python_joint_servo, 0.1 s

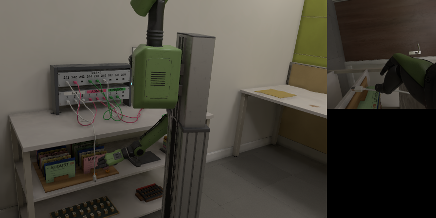R joints -42 12 90 23 -44, 258 -250 599, 67 -43 -60, 67 70 25, 18, tips 15 24 124, 15 70 125, 7 44 74, -10 40 66. Torso joints 638. Base. Camera 241 1099 1352, -21 -93 -30, -98 20 7
arm.servo_j([-0.730, 0.215, 1.566, 0.403, -0.762])
arm.gripper.move(0.018)
arm.move_thumb(0.015, 0.024, 0.124)
arm.move_index(0.015, 0.070, 0.125)
arm.move_middle(0.007, 0.044, 0.074)
arm.move_ring(-0.010, 0.040, 0.066)
torso.move(0.638)
base.move(0.000, 0.000, 0.000)

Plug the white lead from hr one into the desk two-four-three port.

arm.servo_j([-0.712, 0.189, 1.527, 0.379, -0.819])
arm.move_index(0.015, 0.069, 0.125)
arm.move_middle(0.006, 0.044, 0.075)
